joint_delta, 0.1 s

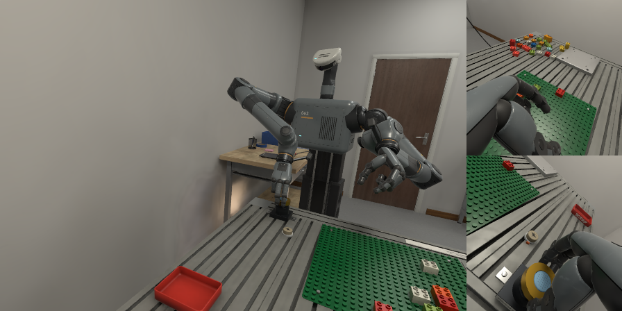R joints 101 44 -105 108 -124 51 -91, 493 19 69, -1 0 -100, 97 25 -1, 49, tips 16 14 124, 27 80 125, 6 78 124, -14 43 56. L joints -3 48 -3 141 20 -85 109, 521 295 202, 51 -45 -73, -53 -84 14, 27, tips 16 -16 123, 26 -76 125, 6 -44 75, -13 -40 66. Torso joints 775. Base. Camera 1311 360 426, -79 -56 -23, -59 81 6

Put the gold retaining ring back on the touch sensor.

R501522486502506433419485t501522497i500489499m500491498r500500500 L501500498500499499501501t500500500i500499501m500500500r500500500 B500500500
